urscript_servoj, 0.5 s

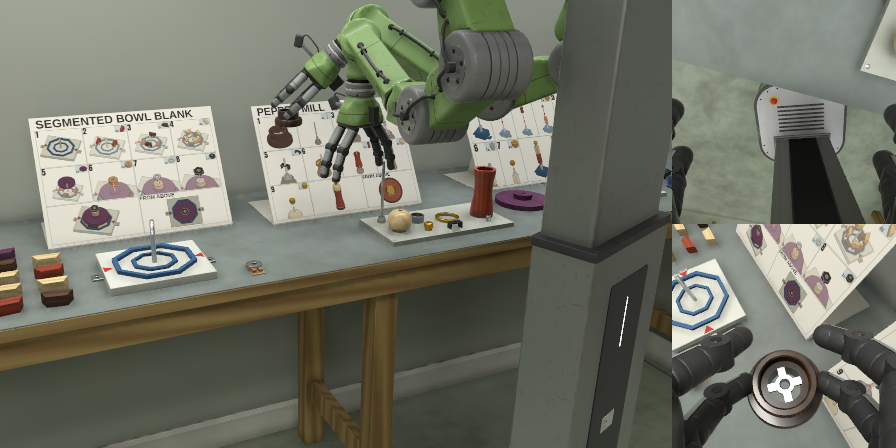R joints -20 -6 58 68 43 -92 98, 611 68 293, 53 48 -70, 67 -74 0, 39, tips 18 -28 146, 18 27 146, -18 29 146, -18 -28 146. L joints -24 -41 85 68 121 146 -131, 385 64 197, 0 0 -100, -10 -100 0, 126, tips 18 74 147, 18 -74 147, -18 -74 147, -18 74 147. Torso joints 817. Base. Camera -605 1133 603, 66 -67 -34, -71 -71 2
servoj([-0.3513, -0.0966, 1.0040, 1.1874, 0.7579, -1.6017, 1.7026]) # right
rq_move(176) # right
set_thumb([0.018, -0.028, 0.146]) # right
set_index([0.018, 0.027, 0.146]) # right
set_middle([-0.018, 0.029, 0.146]) # right
set_ring([-0.018, -0.028, 0.146]) # right
servoj([-0.4136, -0.7093, 1.4760, 1.1921, 2.1184, 2.5531, -2.2808]) # left
rq_move(0) # left
set_thumb([0.018, 0.074, 0.147]) # left
set_index([0.018, -0.074, 0.147]) # left
set_middle([-0.018, -0.074, 0.147]) # left
set_ring([-0.018, 0.074, 0.147]) # left
set_torso([0.817])
set_base([0.000, 0.000, 0.0000])

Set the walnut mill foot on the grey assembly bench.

servoj([-0.3550, -0.1097, 1.0119, 1.2000, 0.7562, -1.6067, 1.7084]) # right
rq_move(177) # right
set_middle([-0.018, 0.012, 0.142]) # right
set_ring([-0.018, -0.011, 0.142]) # right
servoj([-0.4177, -0.7252, 1.4803, 1.2072, 2.1161, 2.5545, -2.2783]) # left
set_base([-0.082, 0.029, -0.0926])
